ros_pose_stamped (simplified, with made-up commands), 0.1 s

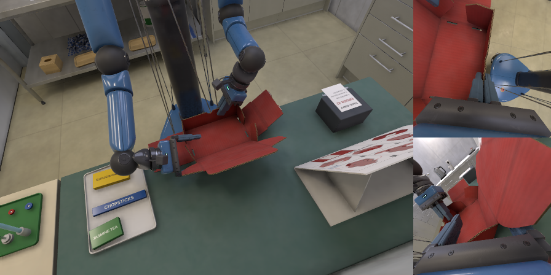R 566 -84 892, 4 94 -33, 90 -17 -40, 94. L 413 46 872, -5 -47 -88, -100 0 5, 7. Base. Camera 931 -118 1514, -55 10 -83, 32 94 -10
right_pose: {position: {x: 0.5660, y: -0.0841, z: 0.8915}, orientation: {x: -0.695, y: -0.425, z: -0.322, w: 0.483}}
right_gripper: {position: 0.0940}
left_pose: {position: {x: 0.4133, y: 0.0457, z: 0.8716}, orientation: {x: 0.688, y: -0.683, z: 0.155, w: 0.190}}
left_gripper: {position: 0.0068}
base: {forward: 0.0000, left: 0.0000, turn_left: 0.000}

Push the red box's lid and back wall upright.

right_pose: {position: {x: 0.5396, y: -0.0882, z: 0.8935}, orientation: {x: -0.654, y: -0.455, z: -0.346, w: 0.495}}
left_pose: {position: {x: 0.4130, y: 0.0455, z: 0.8714}, orientation: {x: 0.688, y: -0.683, z: 0.154, w: 0.191}}
left_gripper: {position: 0.0005}
base: {forward: -0.0001, left: 0.0000, turn_left: 0.000}
